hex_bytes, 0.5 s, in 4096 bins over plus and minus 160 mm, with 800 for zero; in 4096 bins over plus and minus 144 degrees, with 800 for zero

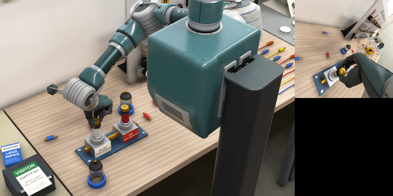R -162 997 1108, 1 100 0, 35 0 94, 17, tips 15 32 123, 24 64 125, 6 63 124, -10 40 63, -21 40 56. Base. Camera 1136, 0 63 78, 100 -1 0

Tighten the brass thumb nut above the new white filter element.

80D80A7FD803802B70FE680B8197FD7FE7E77FE8047D27F98027FF7CD7F88087DF800800800
